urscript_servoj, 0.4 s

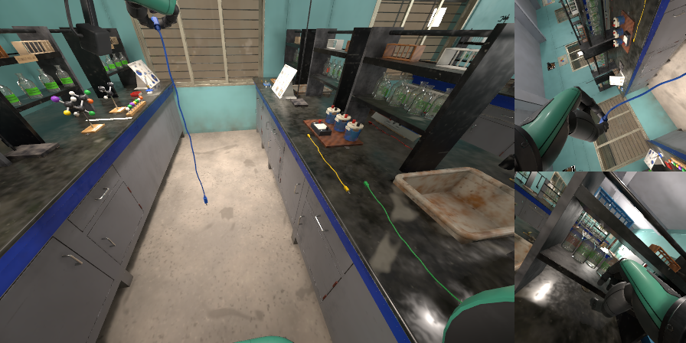R joints -46 20 87 129 13 -73 44, 42 -735 288, 0 -53 -85, -1 -85 53, 16, tips 15 25 125, 15 68 126, 7 44 74, -10 41 66, -22 40 59. L joints 87 34 -42 101 47 -76 -45, 586 128 572, 88 32 -34, -34 94 0, 1, tips 15 -35 124, 16 -58 125, 7 -45 64, -10 -42 57, -22 -42 52. Torso joints 370. Base. Head -8 38. Camera 96 -12 559, 77 -11 -63, -14 -99 0
servoj([-0.8108, 0.3404, 1.5145, 2.2465, 0.2353, -1.2733, 0.7668]) # right
rq_move(212) # right
set_thumb([0.015, 0.025, 0.125]) # right
set_index([0.015, 0.068, 0.126]) # right
set_middle([0.007, 0.044, 0.074]) # right
set_ring([-0.010, 0.041, 0.066]) # right
set_little([-0.022, 0.040, 0.059]) # right
servoj([1.5172, 0.5851, -0.7264, 1.7618, 0.8247, -1.3277, -0.7769]) # left
rq_move(251) # left
set_thumb([0.015, -0.035, 0.124]) # left
set_index([0.016, -0.058, 0.125]) # left
set_middle([0.007, -0.045, 0.064]) # left
set_ring([-0.010, -0.042, 0.057]) # left
set_little([-0.022, -0.042, 0.052]) # left
set_torso([0.370])
set_base([0.000, 0.000, 0.0000])
set_head([-0.1391, 0.6622])

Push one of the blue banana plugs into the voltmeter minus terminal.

servoj([-0.8099, 0.3464, 1.5078, 2.2485, 0.2278, -1.2807, 0.7713]) # right
rq_move(211) # right
set_ring([-0.010, 0.040, 0.066]) # right
set_little([-0.021, 0.040, 0.059]) # right
servoj([1.5149, 0.5838, -0.7274, 1.7514, 0.8254, -1.3206, -0.7829]) # left
rq_move(255) # left
set_thumb([0.016, -0.042, 0.122]) # left
set_index([0.017, -0.051, 0.123]) # left
set_middle([0.007, -0.045, 0.063]) # left
set_little([-0.021, -0.041, 0.051]) # left
set_base([0.005, 0.002, 0.0000])
